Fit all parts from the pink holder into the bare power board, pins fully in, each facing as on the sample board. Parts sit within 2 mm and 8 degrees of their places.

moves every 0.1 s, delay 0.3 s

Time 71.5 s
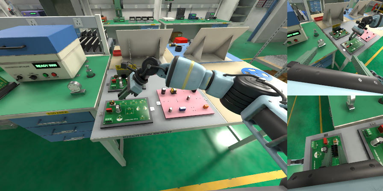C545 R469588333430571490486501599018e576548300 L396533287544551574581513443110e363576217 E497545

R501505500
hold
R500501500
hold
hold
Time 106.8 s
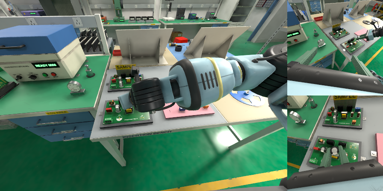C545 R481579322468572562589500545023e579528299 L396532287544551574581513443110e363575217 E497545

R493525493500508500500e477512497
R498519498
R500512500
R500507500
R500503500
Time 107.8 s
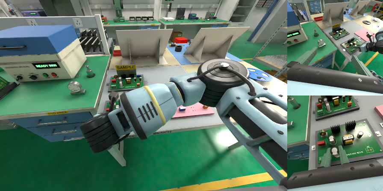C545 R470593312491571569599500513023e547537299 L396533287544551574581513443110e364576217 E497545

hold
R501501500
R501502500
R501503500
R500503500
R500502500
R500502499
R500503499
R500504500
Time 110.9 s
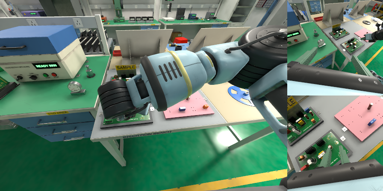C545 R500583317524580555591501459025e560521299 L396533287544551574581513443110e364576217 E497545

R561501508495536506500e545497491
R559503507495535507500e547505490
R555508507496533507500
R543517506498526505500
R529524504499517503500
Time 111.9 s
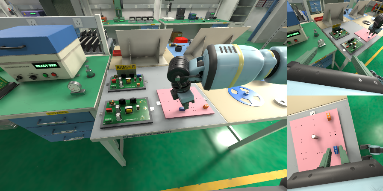C545 R551593324539592505513500401025e598523292 L396533287544551574581513443110e363576217 E497545

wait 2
R500504500
R500509500
R500512500
R500511500
R500507500
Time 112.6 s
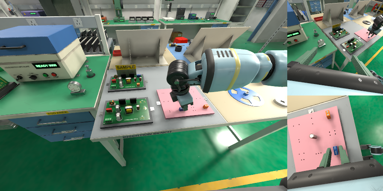C545 R551596324539592505513500401025e598525293 L396533287544551574581513443110e363576217 E497545

R500503500
hold
R500501500500500500475
hold
hold
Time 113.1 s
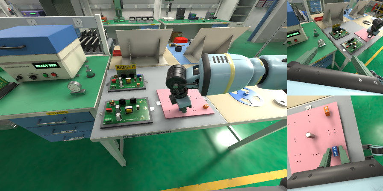C545 R551599324539592505513500401025e598527293 L396533287544551574581513443110e363576217 E497545

hold
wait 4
R500487500
R499474501500498500500
R491465504500485500500e498479496
R483464507500470499500e496477496
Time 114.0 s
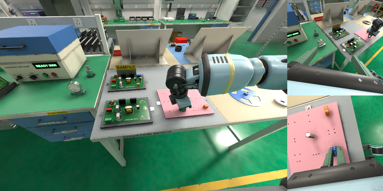C545 R551599324539592505513500401012e598527293 L396533287544551574581513443110e363576217 E497545

R476472510500459499500e496482497
R472485512500453500500e499492498
R471495512500451500500e501498499
R470498511500450500500e505500498
R469498510500450501500e507504498
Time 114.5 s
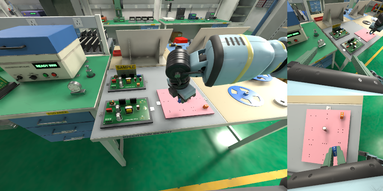C545 R544584327535592520550499413012e597518291 L396533287544551574581513443110e364576217 E497545

R469500509500450501500e509507498
R469501508500450501500e507508499
R469500507500450501500e505509500
R470500506500451500500e504510501
R472500506500453500500e500511503
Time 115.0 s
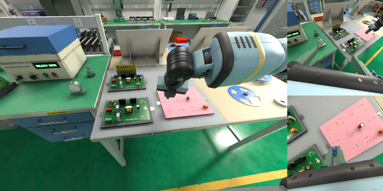C545 R528582332505592539599499488012e599519291 L396533287544551574581513443110e364576217 E497545

R473500505500455501500
R474502504500456501500
R475503503500456500500
R475505503500456500500
R476509503500458500500e475536513
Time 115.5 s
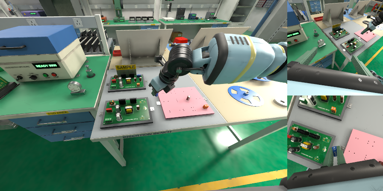C545 R512582335473592528571500570012e599524292 L396533287544551574581513443110e364576217 E497545

R480517502500462500500e473540512
R485524501500470500500
R492523500501483500500
R497519500
R501512500
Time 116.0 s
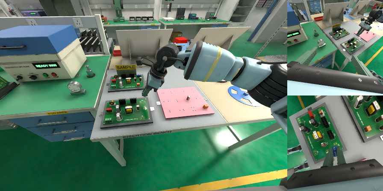C545 R499586336461592499501501600012e587539298 L396533287544551574581513443110e363576217 E497545

R501507500
R500504500
R500503500
hold
hold
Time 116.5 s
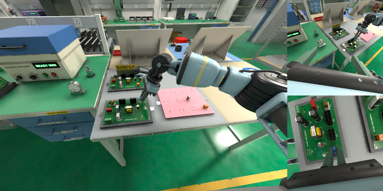C545 R497595336461592494487501599012e584544299 L396532287544551574581513443110e363576217 E497545

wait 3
R500501500
R499502500
R499502500
R500502500
R500502500
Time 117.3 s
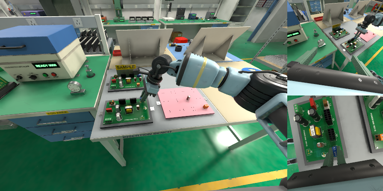C545 R497596336461592494487501599012e584545299 L396532287544551574581513443110e363576217 E497545

R500502500
R500503500
R500504500
R500505500
R500505500
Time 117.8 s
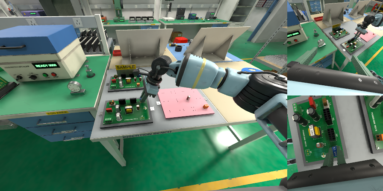C545 R497597336461592494487501599012e584546299 L396532287544551574581513443110e363576217 E497545

R500504500
hold
hold
R500502500500500500510
R500502500500500500507
hold
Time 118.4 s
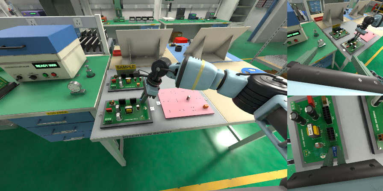C545 R497599337461592494487501599012e584547299 L396532287544551574581513443110e363576217 E497545

hold
hold
hold
R500485500
R502471500500502500500
R512464500500514500500
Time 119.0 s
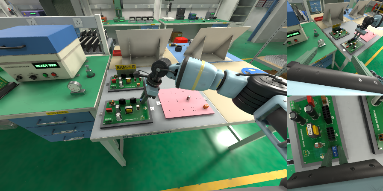C545 R497599336461592494487501599019e584547299 L396532287544551574581513443110e363576217 E497545

R524467500500527500500
R532477500500535500500
R535489499499539500507
R536497499499540500500e533487484
R537499499500540500500e528489485
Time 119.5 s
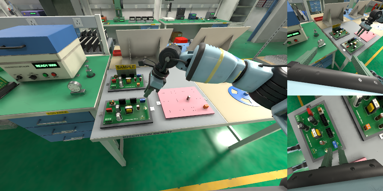C545 R504585337461592505514500599019e591539297 L396532287544551574581513443110e363576217 E497545

R537500499500540500500e523490486
R538501498499540500500
R539499498499540500500
R539501497499540500500
R538500497500540500500
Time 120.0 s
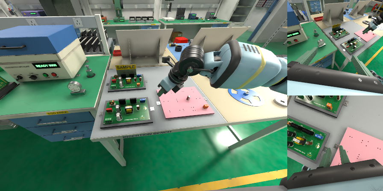C545 R523584336475592530577500564026e607534289 L396533287544551574581513443110e364576217 E497545

R539500496500540500500e508495494
R539500495499541500500e506495494
R539500494499541499500e506497495
R539501494499540499500e506498495
R538501494500540500500e506499495
